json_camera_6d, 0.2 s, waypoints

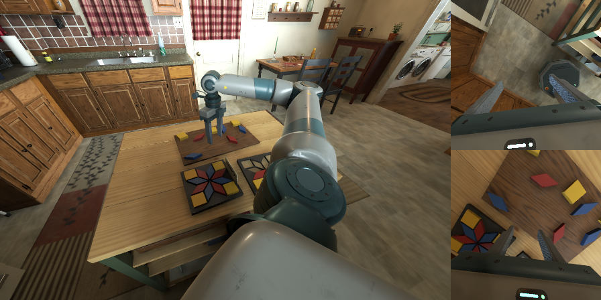R -51 -61 738, 1 76 65, 57 -53 62, 65. L -506 401 -35, 0 75 66, 52 -56 64, 128. Base. Head -59 41. Camera 539, 0 -75 -66
{"right": {"position": [-0.051, -0.061, 0.738], "rotation": [-0.822, -0.365, 0.437, 0.569, -0.535, 0.624], "gripper": 0.065}, "left": {"position": [-0.506, 0.401, -0.035], "rotation": [-0.853, -0.342, 0.393, 0.521, -0.560, 0.644], "gripper": 0.128}, "base": [0.000, 0.000, 0.000], "head": [-1.021, 0.714]}

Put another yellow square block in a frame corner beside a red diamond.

{"right": {"position": [-0.060, -0.094, 0.792], "rotation": [-0.679, -0.476, 0.559, 0.734, -0.446, 0.512], "gripper": 0.065}, "left": {"position": [-0.506, 0.401, -0.035], "rotation": [-0.853, -0.342, 0.393, 0.521, -0.560, 0.644], "gripper": 0.128}, "base": [0.000, 0.000, 0.000], "head": [-1.021, 0.714]}
